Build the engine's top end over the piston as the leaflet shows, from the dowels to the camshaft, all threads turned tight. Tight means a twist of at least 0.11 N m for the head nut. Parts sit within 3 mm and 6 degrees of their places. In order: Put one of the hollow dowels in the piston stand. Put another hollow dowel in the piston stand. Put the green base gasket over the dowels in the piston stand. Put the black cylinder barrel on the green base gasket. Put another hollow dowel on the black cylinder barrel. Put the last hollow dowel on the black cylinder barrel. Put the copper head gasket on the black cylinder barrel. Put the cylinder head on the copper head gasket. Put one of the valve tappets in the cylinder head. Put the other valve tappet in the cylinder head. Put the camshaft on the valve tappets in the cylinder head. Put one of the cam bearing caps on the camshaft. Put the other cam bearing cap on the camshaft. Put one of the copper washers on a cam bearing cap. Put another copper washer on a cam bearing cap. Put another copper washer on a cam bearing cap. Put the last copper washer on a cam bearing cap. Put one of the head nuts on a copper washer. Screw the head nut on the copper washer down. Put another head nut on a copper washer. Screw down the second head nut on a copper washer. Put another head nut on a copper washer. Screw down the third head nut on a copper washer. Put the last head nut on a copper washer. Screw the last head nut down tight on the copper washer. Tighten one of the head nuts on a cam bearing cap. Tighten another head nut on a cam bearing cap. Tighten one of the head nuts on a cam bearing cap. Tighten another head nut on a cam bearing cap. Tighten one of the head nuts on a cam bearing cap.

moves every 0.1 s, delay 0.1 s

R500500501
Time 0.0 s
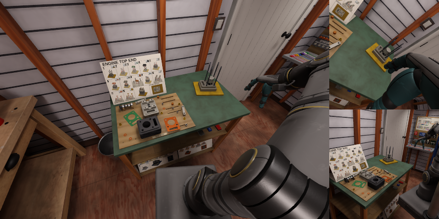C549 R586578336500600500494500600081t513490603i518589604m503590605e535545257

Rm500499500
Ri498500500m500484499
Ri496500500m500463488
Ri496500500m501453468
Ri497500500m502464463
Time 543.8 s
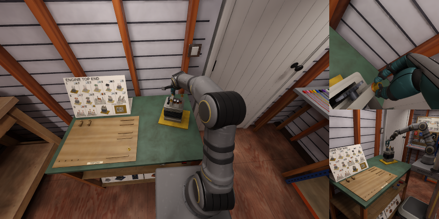C549 R515631397500600502498498600000t507531605i520546606m505538558e535557299

hold
Rt505510498i498492497
Rt501505498i500496498
Rt497500499i503502499
Rt496498499i504503500
Rt499497500i501505500
Rt504495500i496505500
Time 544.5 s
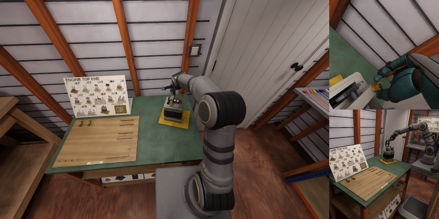C549 R515631397500600502498498600001t503530604i523549605m505538558e535557299

Rt508495500i492505500
Rt509496500i492503500
Rt499501500i501499500m500500501
Rt500500501i499500500m500499503
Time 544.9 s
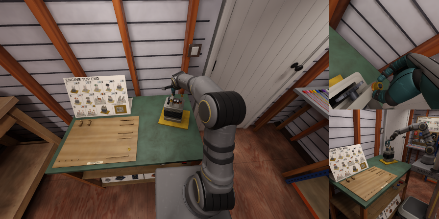C549 R515631397500600502498498600009t511525604i515554605m505538558e535557299

Rt502499500i498501500m500498504
R501499500t504499500i496501500m500499503
R501491500
R499482499t500498500i498502500m500500501
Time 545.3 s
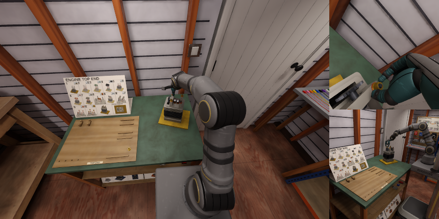C549 R515631397500600502498498600008t513524605i514554605m505537562e535557299

R492478491500502500500t500497500i499503500
R483482480500504500500
R471495466500506500500
R462509457500507500500
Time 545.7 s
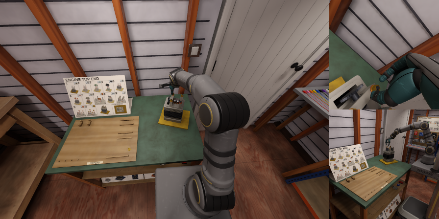C549 R511625393500600502501498600012t513522605i513557605m505537562e534555295

R458522451499508500500
R456529450499509500500
R456533449499509500500
R455535449499509500500
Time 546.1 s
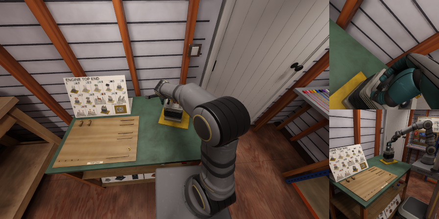C549 R496632377500600502511498599013t513522605i513557605m505537562e528552286

R455535449499509500500
R456535449499509500500
R456535449500509500500
R456535449500509501500e473511505
